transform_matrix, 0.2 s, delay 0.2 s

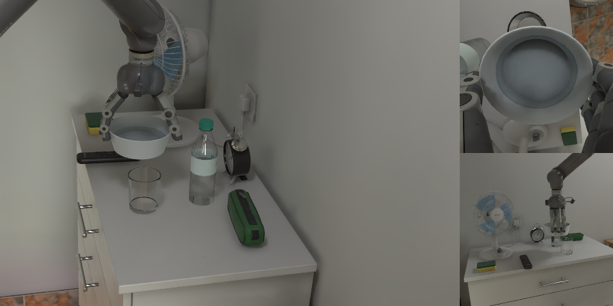R 370 -498 185, 0 0 -100, 31 95 0, 152, tips 0 -91 176, 30 75 179, 0 88 179, -30 77 178. Camera -1303 -167 967, 85 -29 -44, -29 -96 7
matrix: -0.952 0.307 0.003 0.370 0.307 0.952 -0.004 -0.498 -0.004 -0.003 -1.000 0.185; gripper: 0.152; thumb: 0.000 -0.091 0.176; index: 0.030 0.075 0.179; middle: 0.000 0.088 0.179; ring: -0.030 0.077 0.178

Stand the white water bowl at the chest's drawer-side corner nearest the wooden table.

matrix: -0.951 0.308 0.000 0.279 0.308 0.951 0.004 -0.485 0.001 0.003 -1.000 0.185; gripper: 0.141; thumb: 0.000 -0.068 0.184; index: 0.030 0.063 0.181; middle: 0.000 0.075 0.183; ring: -0.030 0.065 0.181
